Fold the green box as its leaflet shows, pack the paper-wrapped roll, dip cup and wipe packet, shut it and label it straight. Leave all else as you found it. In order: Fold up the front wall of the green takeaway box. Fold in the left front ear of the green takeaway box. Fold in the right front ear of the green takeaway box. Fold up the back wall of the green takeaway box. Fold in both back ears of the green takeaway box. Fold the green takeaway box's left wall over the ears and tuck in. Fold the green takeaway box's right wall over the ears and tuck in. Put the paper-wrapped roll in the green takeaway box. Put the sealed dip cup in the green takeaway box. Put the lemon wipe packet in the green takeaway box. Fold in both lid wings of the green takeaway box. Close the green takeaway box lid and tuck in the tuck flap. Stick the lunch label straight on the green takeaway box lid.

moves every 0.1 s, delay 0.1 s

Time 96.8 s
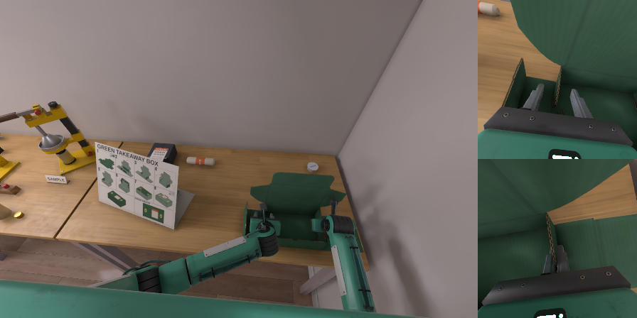C547 R585709347503591541600501491003e574655232 L528697354509568573599500488055e438650278

L500502493483498502500e509496509
L500502490484499502500
L498501486485499501500
L494500482488499501500
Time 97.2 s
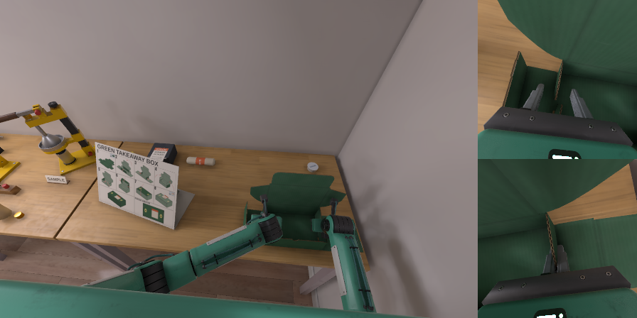C547 R585709347503591541600501491003e574655232 L528698351505584554599500490055e441649281

L489498480492499501500
L484494484495500500500
L482488491498500500500
L485478494499500500500
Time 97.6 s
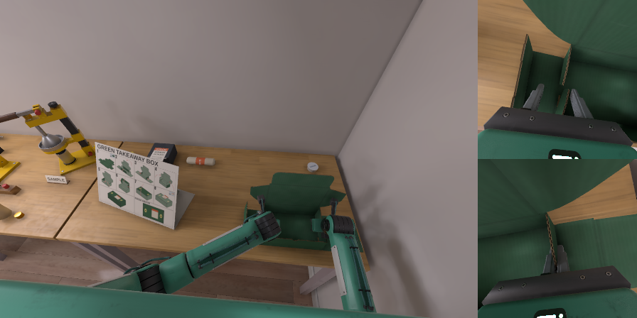C547 R585709347503591541600501491003e574655232 L524697343504591542600500491055e438650278

L491467493497500501500e492498506
L491464495495500499500e493497509
L486470499492500495500
L479481503490501491500
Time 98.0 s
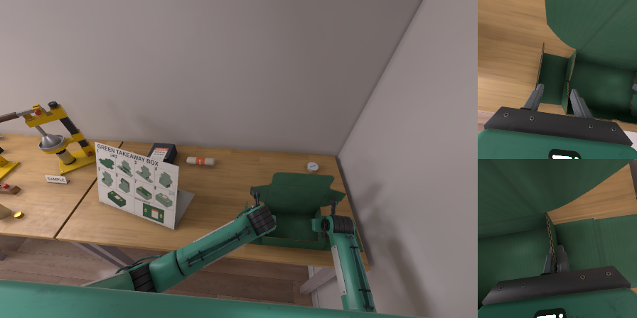C547 R585709347503591541600501491003e574655232 L519684341505592538600499490055e433649280

L475490506489501488500
L475494506490501488500
L479495505492501490500
L486497504495500494500
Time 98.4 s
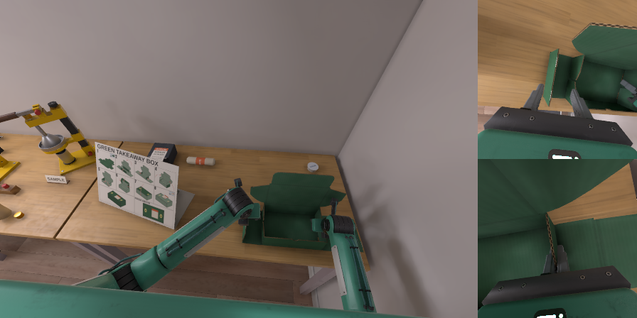C547 R585709347503591541600501491003e574655232 L509679343520595524598482490055e424648279

L494499501497500497500
hold
hold
hold
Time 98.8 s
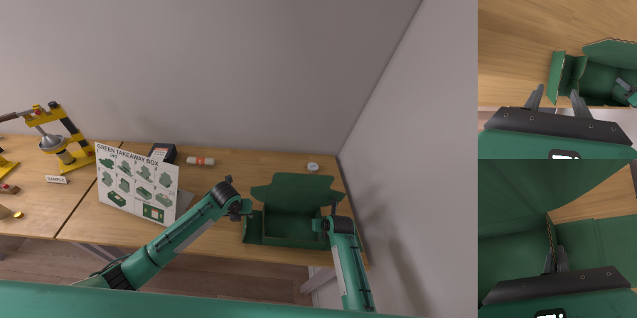C547 R585709347503591541600501491003e574655232 L505678344526595518596475491055e420648278

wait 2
L501500500
L501501500
L501500500
hold
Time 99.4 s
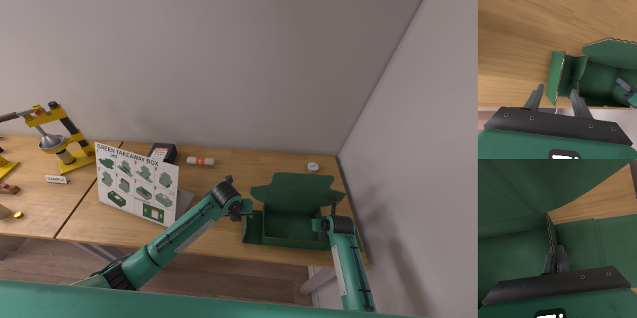C547 R585709347503591541600501491003e574655232 L506679344526595518597475491055e420648278

hold
L497504501498501497515
R500503499501500500500 L494508503496502493500
L492512505493503490500
R500503500501500501500 L491514506491503487500
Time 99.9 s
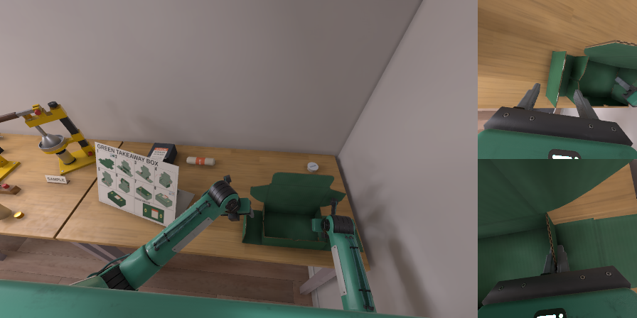C547 R585709347503591541600501491003e574655232 L504680345531594515595470491070e418648277

L490515506491503486500
R500503500501500502500 L490514506491503486500
L493515506492503485500
R500503500501500502500 L497516504494503485500
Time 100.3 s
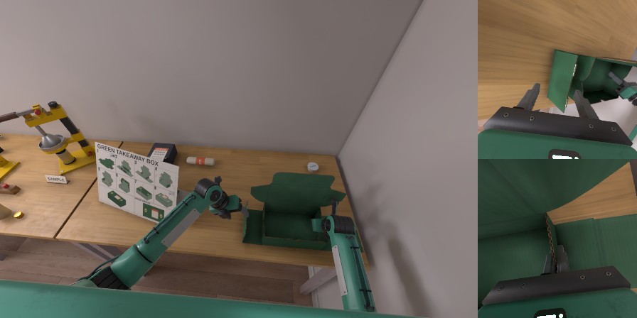C547 R585709347502591541600502491003e575655232 L501687348549587501587451492070e415647276

R500503499501500503500 L502518502496502484500
R500503499501499504500 L507518500498500484500
L513517498499499484500
R500503499501500502500 L519513498499499485500
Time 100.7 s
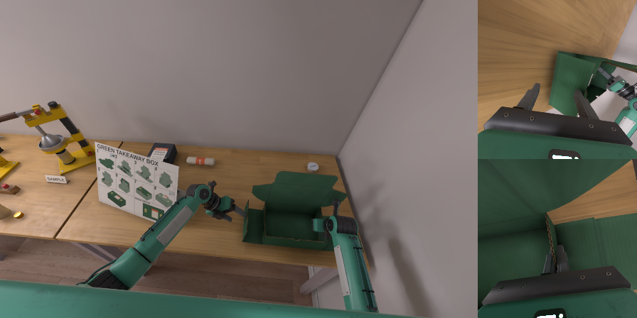C548 R585709347498591542599506491003e576655231 L501695349568573493572431494070e415648273

L524508497499500488500
L527504497500500491500
L525501497500500494500
L518500498500500497500
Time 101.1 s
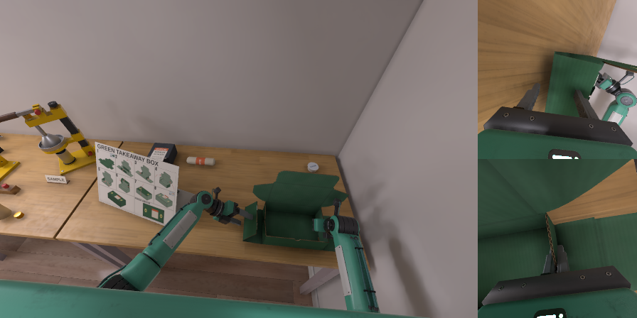C548 R585709347497591542599507491003e576655232 L511699348581558493558419495070e423650271

L510498499
hold
L500499499500500500500
L500500499
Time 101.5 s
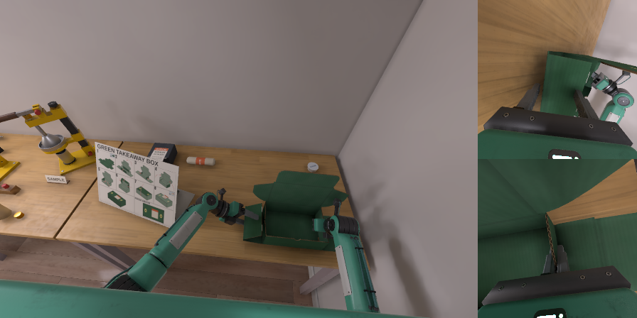C547 R585709347497591542599507491003e576655232 L515698348583556493556417495070e426651272

hold
hold
R499503499501500498500 L504493499500500501500
R499503499501500496500 L508485498500500502500
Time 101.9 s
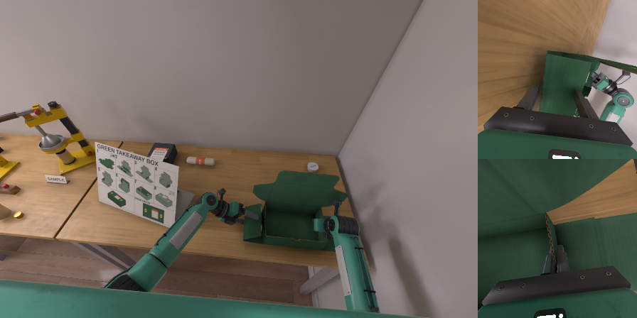C547 R585709347497591542599507491003e576655232 L515699348583556493556417495070e426651272

R499503499500500496500 L515482498500500503500
R499503499500500496500 L521482497500500504500
L527487497501500504500
L531493497501500504500
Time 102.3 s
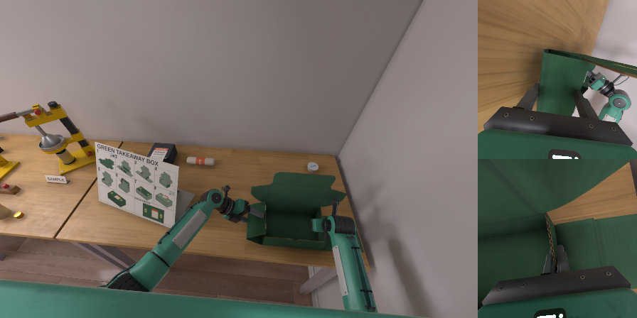C547 R585709347502591542600501491003e575655232 L521692347580560493559420495071e428651273

R499503499501500499500 L529499498500500505500
L526503497500500507500
L521510497501500510500
L514515497502500514500
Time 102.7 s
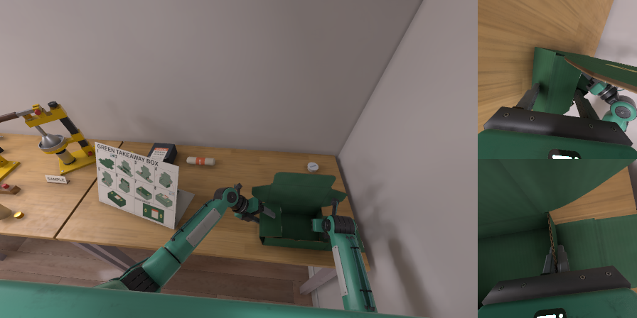C547 R586709347503591541600500491003e575655232 L531691347574567493567426494072e434650277

L510517498502500516500
L507518498501500516500
L504517498501500516497
L499514499501500516500
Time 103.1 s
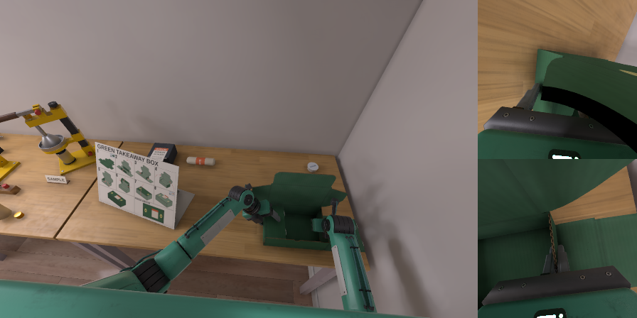C547 R586709347504591542600500491003e574655232 L535698347556583495583444493071e440648282

L497511499501500517500
L494508500501500517500
L493505501502500517500
L491504503504500517500
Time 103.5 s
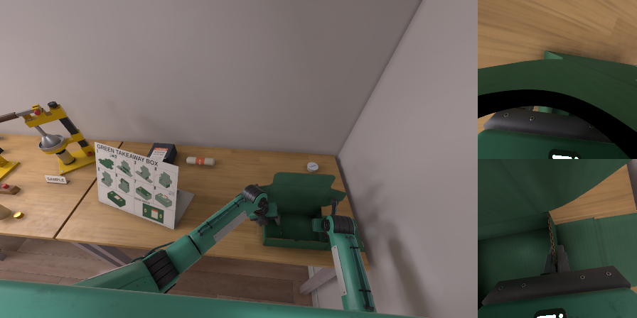C547 R585708347504591542600500491003e574655232 L534702346533594497594467492068e446646286

L491504507507499515503
L492503510510499513500
L493503513513499512500
R498504499 L493502514514499510500
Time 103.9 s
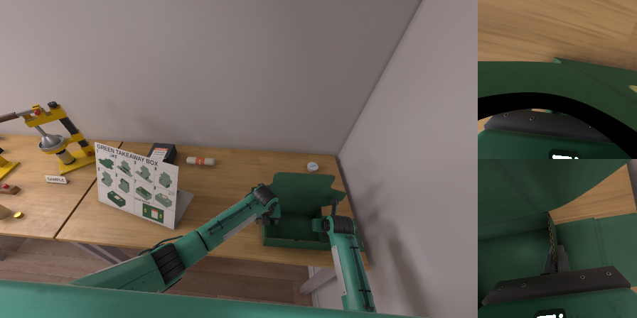C547 R585708347503591542600501491003e574655232 L531704349511599507599489491072e450644290

L495502516515499505500
L497503518516500501500
L497504513511500500500e495499502
L498504507506500500500
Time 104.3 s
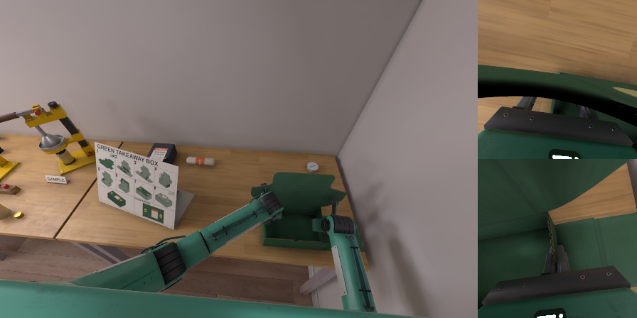C547 R585709347503591542600501491003e574655232 L529705356503596528600500491071e449643291

L499503503503500500500
hold
hold
hold
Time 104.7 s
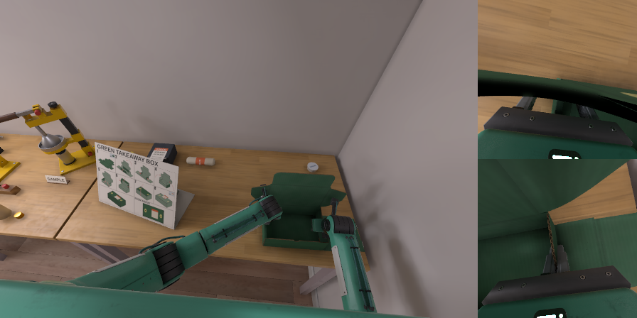C547 R585709347503591542600501491003e574655232 L529707358503594534600500491071e449643291

L499499499500500500460
L499499499500500500460
L499499500500500500460
hold
hold
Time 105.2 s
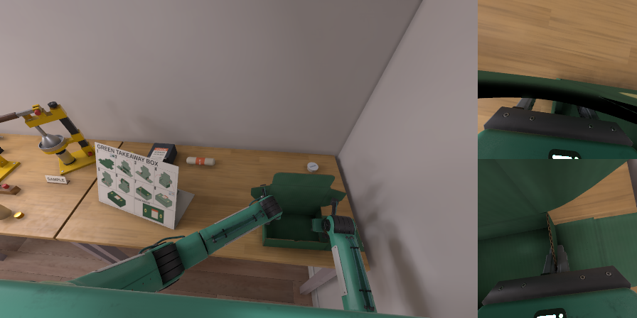C547 R585709347503591542600501491003e574655232 L529707358503594534600500491069e449643291

L499500499500500500460
L496500500500500501462
hold
hold
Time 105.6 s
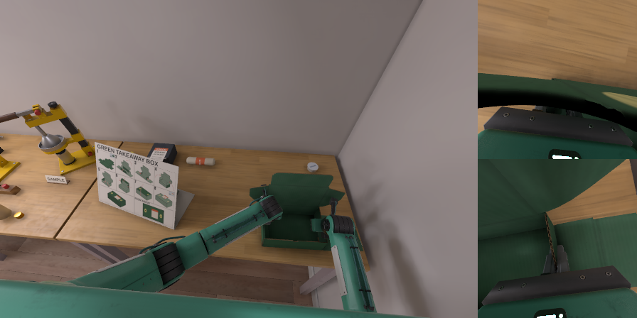C547 R584709347502591542600501492003e574655232 L530707358504594534600499491029e449643291

hold
hold
hold
L497500500501500502500
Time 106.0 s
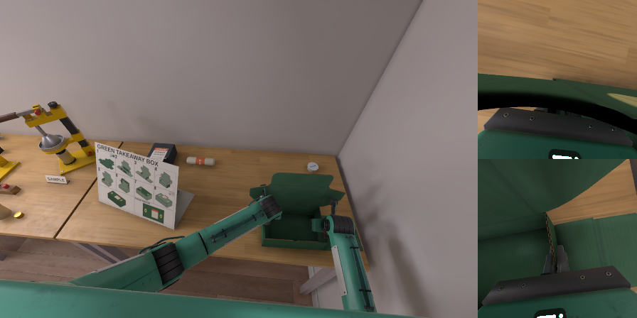C548 R585709347502591542600501492003e574655232 L530707358505594533600498491025e449643291

hold
hold
L498500500
L498499499501499502500
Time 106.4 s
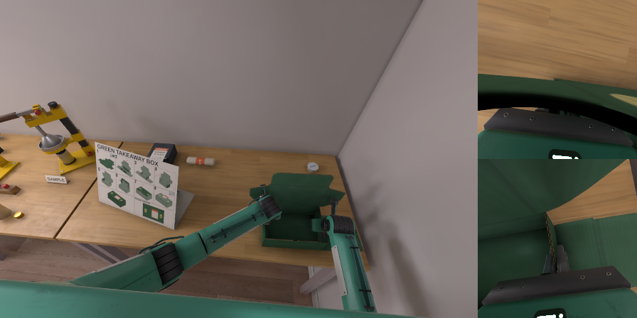C548 R585709347502591542600501492003e575655232 L530707358505594533600498491023e449643291

L499497498
L499496497501499502500
hold
L501499498
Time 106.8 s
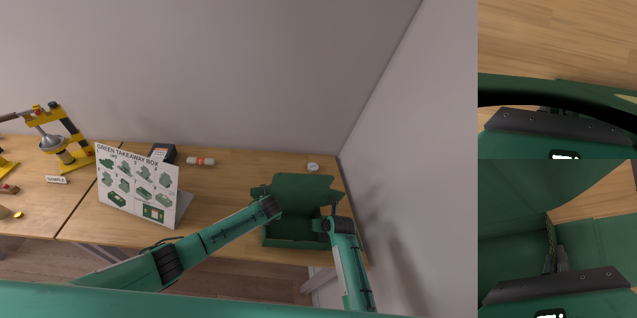C548 R585709347501591542600502493003e575655231 L529706357504594533600499492019e448644290

L501502498
L501504498
hold
hold
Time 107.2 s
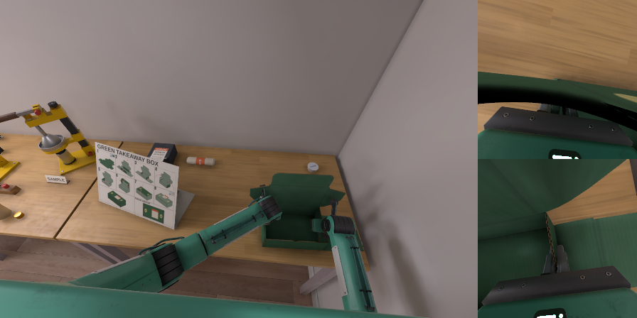C548 R585709347502591542600501492003e575655232 L529707357504594534600499492018e449644290

L501501498500500499500
L501500498500500497500
L501499498500500494500
L502498498500500493500
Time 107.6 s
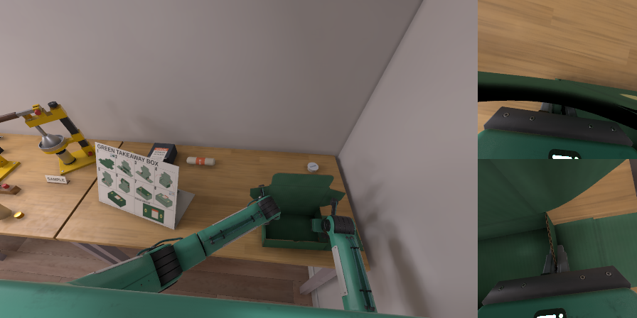C548 R585709347502591542600501492003e575655232 L529707357506594534600496493014e448644290

L502498498500500495500
hold
L502498498500501496500
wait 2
L502498498500501499500
L502498498500501502500
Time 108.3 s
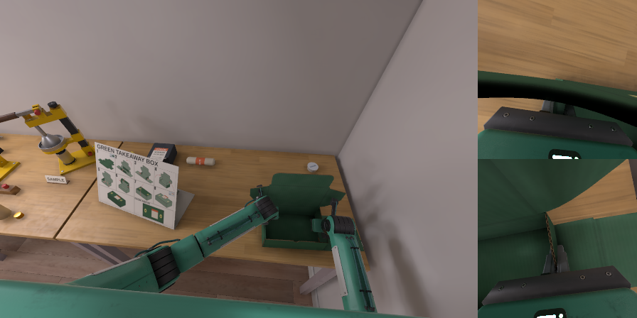C548 R585709347502591542600501492003e575655231 L529707357509594534600493493013e446645289

L502499498500501504500
L502499498500501505500
hold
hold
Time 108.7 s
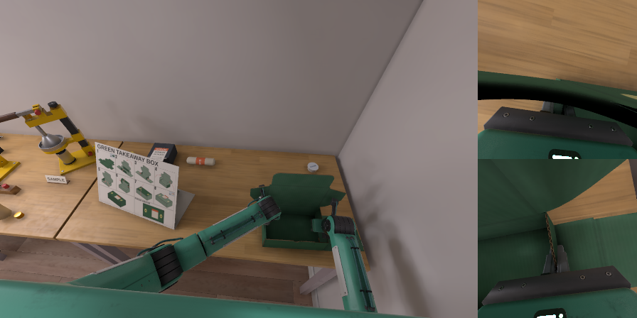C548 R585709347502591542600501492003e575655231 L529707357504594534600498493012e448644290

L502499498500500501500
hold
hold
L502502498500500500506
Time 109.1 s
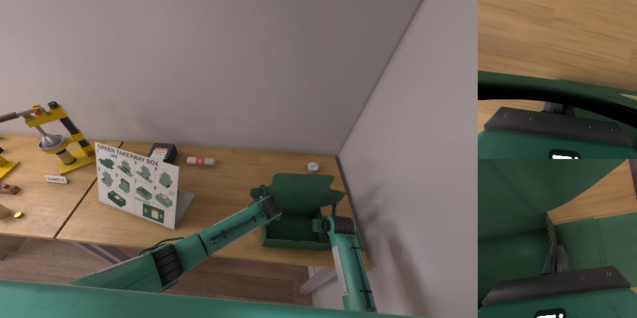C548 R585709347502591542600501492003e575655231 L529707357503594534600499493010e449644290

L502505497
L500510497
L499514496
L498517495499499500500
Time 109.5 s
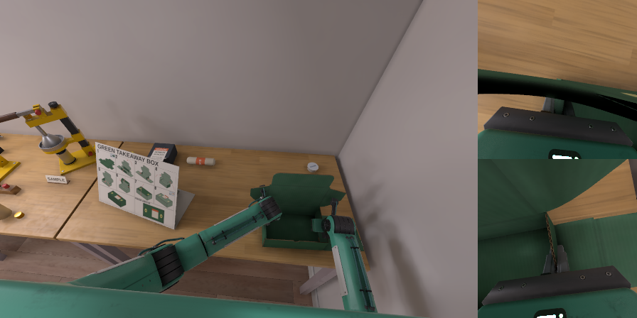C547 R585709348502591542600501492003e575655232 L529707358503594535600500493010e449644290

L498517496
L498516497
hold
hold
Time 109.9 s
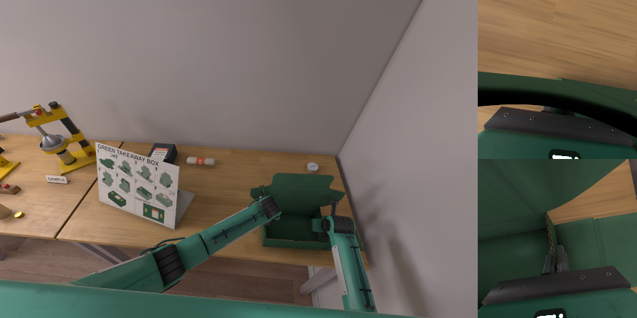C547 R585709348502591542600501492003e575655233 L529709358503595532600499493010e450644291

R500504499500501499540 L498515498503500501490
R500504499500501499540
R499503500501500499540
R499503500501500499534
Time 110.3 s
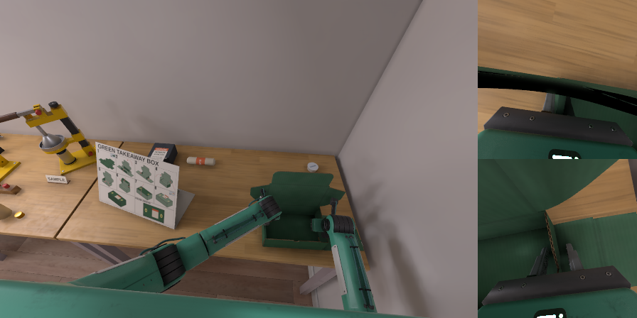C547 R585709348503591541600500492044e575655233 L529708358503595532600500493009e450644291

hold
hold
R499502499
R499499497 L498514498
R498487492 L498511498
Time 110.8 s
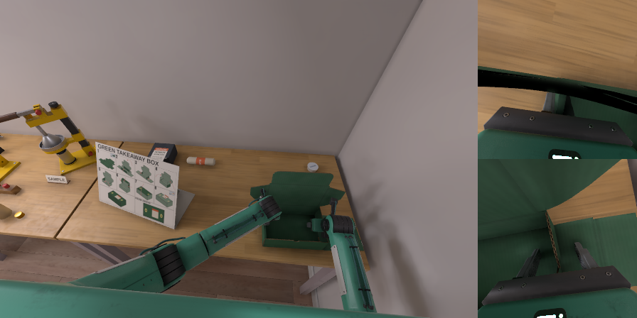C547 R585709348504591541600500492070e575655233 L529708358502595532600500493009e450644291

R497470484e496500483 L498507498
R498459482500500501500 L498503498
R500461483497499503500 L498500498
R504470489493499506500 L499499498
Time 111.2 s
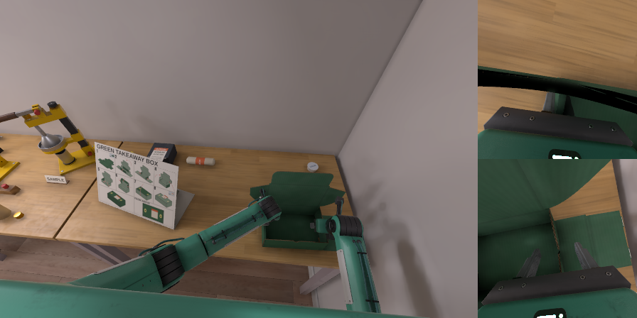C548 R585696341503591541600501492070e574654226 L528708357502595532600500494009e449644289

R508480497489498509500 L499499498
R510486502487497511500 L499500499502500500500
R511489503486497512500
R511489503486497512500
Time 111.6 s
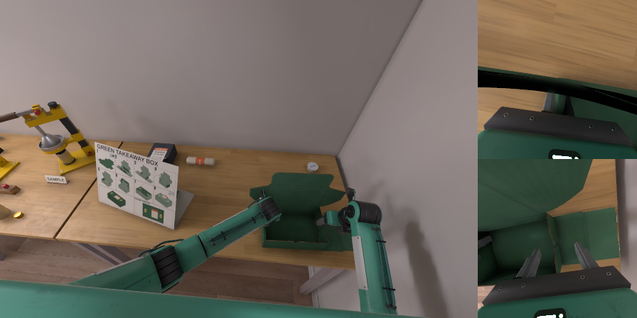C548 R588688340488596526599513494070e580654234 L528708356502594533600500494009e448644289

R511487503485497512500
R509489502487498510500 L495500500
R507492501491498507500 L488500500e490500502
R503496500494498504500 L479500501
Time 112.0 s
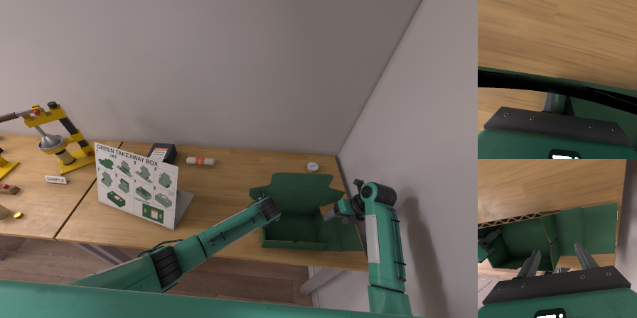C548 R593684341472596506596528494070e587651248 L526708356502594533600500494009e447645288

R500500499 L470500501
R499502499 L466500501
R499504499 L465500502
R499504499 L465500502
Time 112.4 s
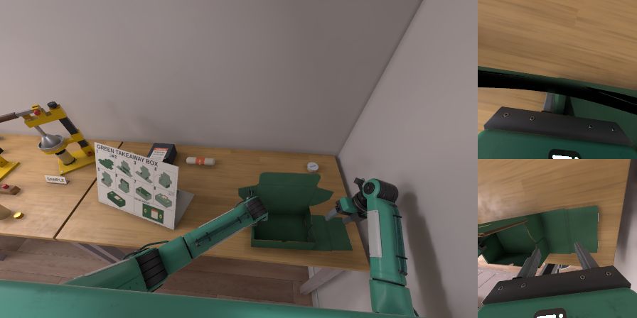C548 R594684341470595502595531494070e589650252 L515708357503594533600499494009e437646287

R499504499 L465500502
R499504499 L465501502e471498498
R499503499 L465501502
R499503499 L464500502
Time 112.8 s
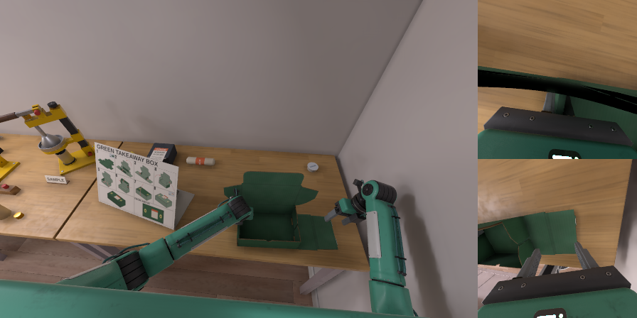C548 R593686341470595502595530494070e589650251 L500708358502594533600500494009e425646285

R499503499 L465500502
R499504499 L465500502
R500504499 L465500502
R500508499 L470500502501500499500
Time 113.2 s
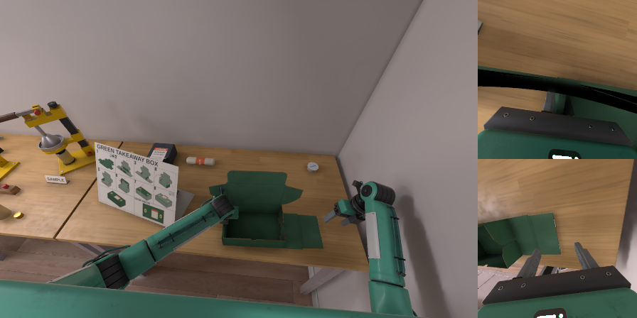C548 R594688341470595502595530494070e589650251 L485708358502594533600500494009e413644283

R500516499 L479501501501500496500
R499525499 L489500500501500493500
R499531499 L495500500501500491500e485496495
R493529499 L498500500501500492500
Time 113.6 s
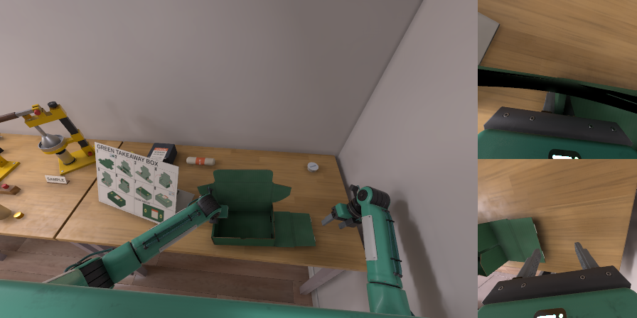C548 R593697341470595501595530494070e588651250 L478708359509594532600493494009e405643280

R484522500 L500500500501501495500
R477508500500501503500
R475492501501501508500e485503503
R477482501501500512500e487502505 L500500500502500500500
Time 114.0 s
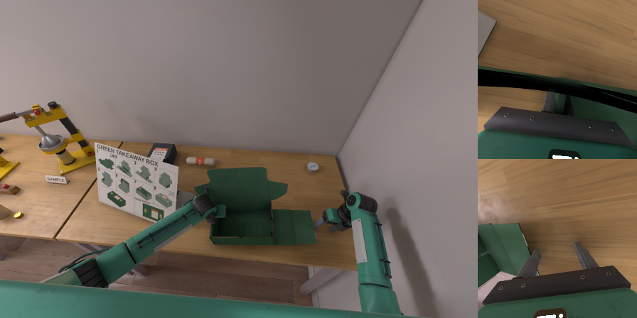C548 R586704342466594502594534494070e584652250 L478708359514594532599487494009e402642279

R477480501501499516500
R475483500501500519500 L504500499502500499500
R472488501501500519500
R469491501501500519500
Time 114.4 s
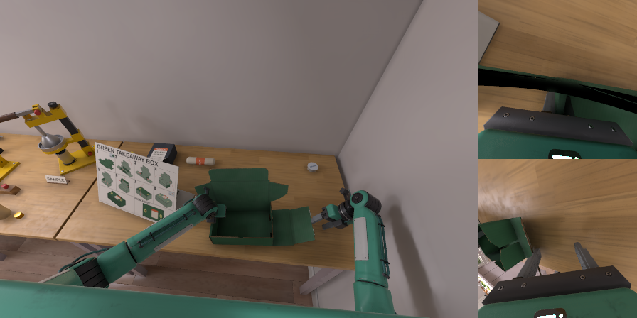C548 R577696342445583503583555495070e580652252 L477708359513594532599489494009e402642280

R467494502502500519500 L501500499502500499500
R465500501501500517500
R463507501501500515500
R464510501501500512500
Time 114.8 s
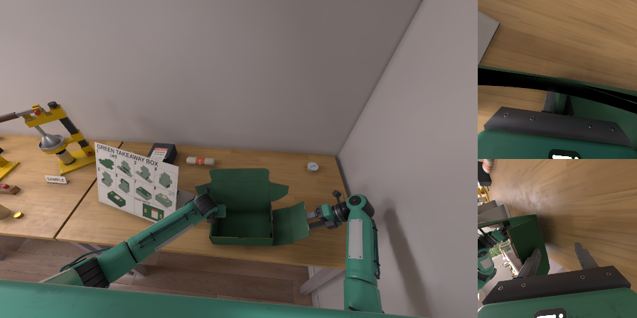C548 R563695343425566504566575496070e573653254 L477708359512594532599489494009e402642280

R468509501500500509500
R472507501500500505500
R477504500500500503500
R484502499
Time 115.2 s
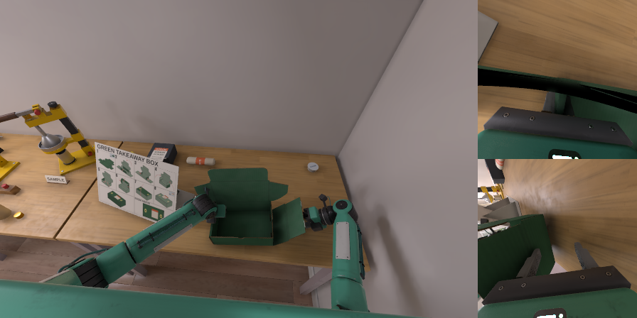C548 R551698344418557504556582497070e566653255 L477708359514594532599488494009e402642279

hold
hold
hold
R497494500e494500501 L502500499502500503500
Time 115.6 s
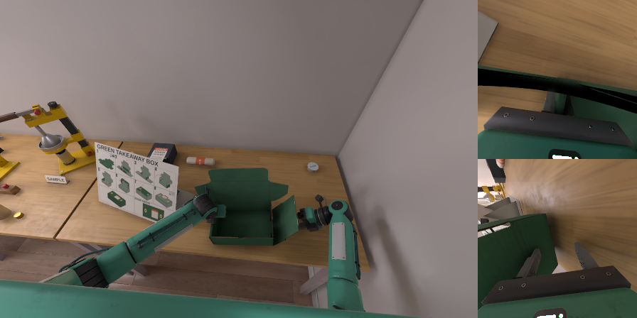C548 R548699344417556504556583496070e564653255 L477708359513594532599488494009e402642280

R492487500500500498500e490500499 L502500499502500507500
R485483500500500497500 L501501499502499509500
R479482500500500496500 L500501499502499509500
R474487501500500496500 L500501500502500506500
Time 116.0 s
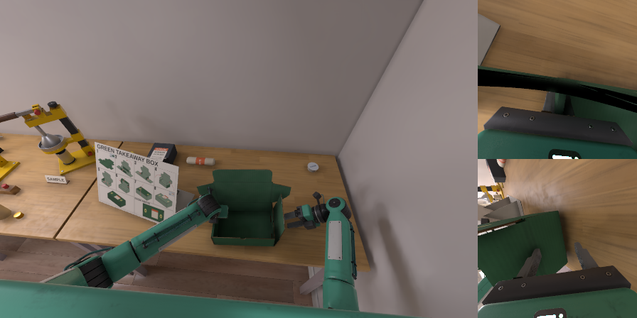C548 R543693344419559505559581496070e561653254 L478708359506594533600496494009e404642281

R471493501500500496500
R470498501500500495500
R470503500500500493500 L503500499
R480511499499500489500 L504500499
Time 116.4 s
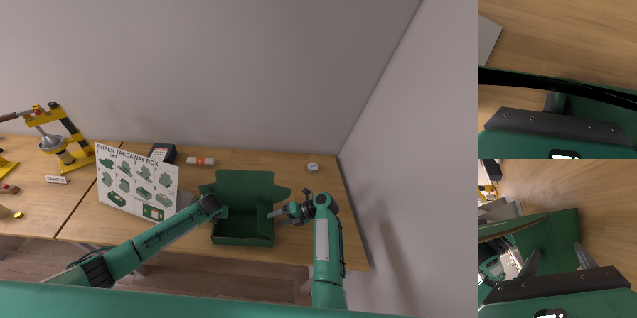C548 R532691345424565505565576496070e555653252 L477708359502595532600500493009e405642282

R491516500499500485500
R496518499499500483500
R498518499499499482500
R499517499499499482500
